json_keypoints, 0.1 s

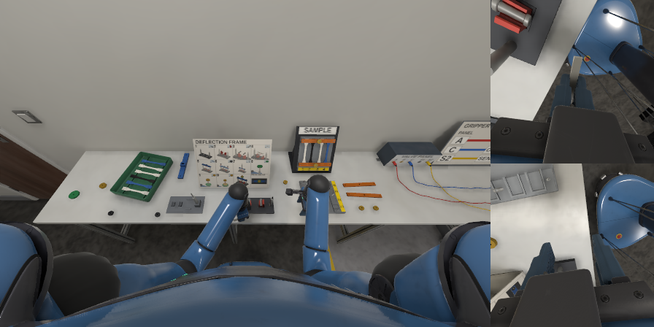R 400 -271 133, 0 0 -100, -100 0 0, 54. L 362 19 94, -11 -3 -99, -94 -31 12, 9. Base. Head 0 54. Camera 103 0 897, 59 0 -81, 0 -100 0
{"right": {"points": [399.8, -270.3, 252.6, 436.9, -270.5, 132.5, 362.5, -270.6, 132.6]}, "left": {"points": [376.2, 23.2, 213.5, 348.8, 15.0, 96.1, 376.1, 23.8, 92.6]}, "base": [0.0, 0.0, 0.000], "head": [0.001, 0.942]}

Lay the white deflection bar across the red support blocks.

{"right": {"points": [400.0, -270.4, 252.4, 437.1, -270.6, 132.4, 362.8, -270.7, 132.5]}, "left": {"points": [396.6, -14.7, 212.9, 371.5, -18.8, 95.2, 391.1, -15.7, 92.6]}, "base": [0.0, -0.1, 0.000]}
